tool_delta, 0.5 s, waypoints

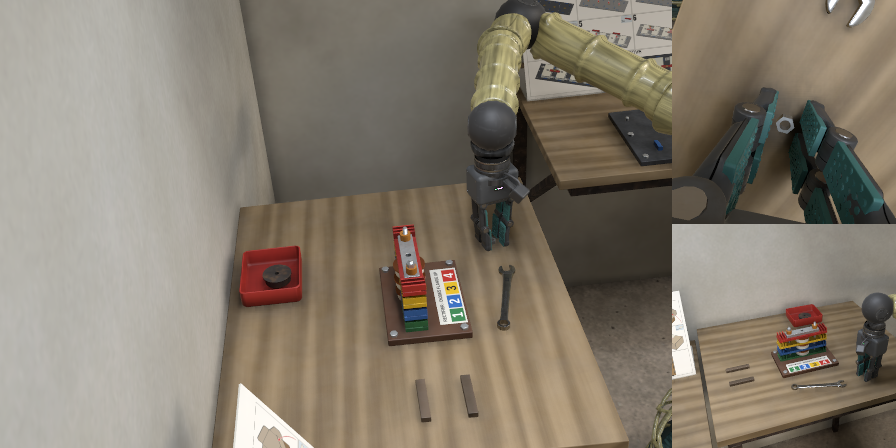R 195 932 1291, 0 100 0, -96 -1 -29, 23. Camera 951, -6 56 83, 99 11 0

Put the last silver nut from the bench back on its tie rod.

R501500500500500501480
